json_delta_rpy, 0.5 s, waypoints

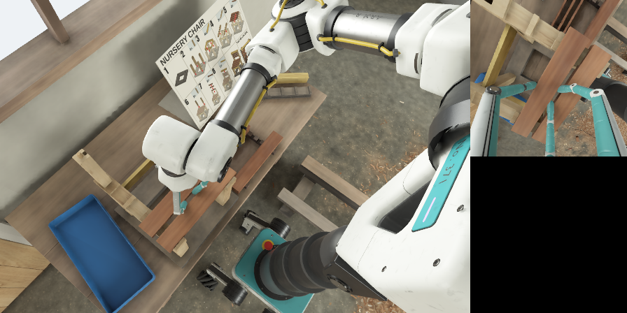R 366 71 210, 0 0 -100, -100 0 0, 44, tips 0 -36 199, 19 16 197, -19 16 198. Base. Camera 176 205 966, 18 -36 -92, -79 -60 8

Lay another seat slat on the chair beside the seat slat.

{"arm": {"position": {"x": 1.4, "y": 0.0, "z": -3.9}, "grip": 0.17, "thumb": {"thumb_x": 0.0, "thumb_y": 6.5, "thumb_z": -1.0}, "index": {"index_x": -2.1, "index_y": -4.0, "index_z": -0.6}, "middle": {"middle_x": 2.0, "middle_y": -3.5, "middle_z": -0.5}}, "base": {"forward": 0.7, "left": 0.3, "turn_left": 0.0}}
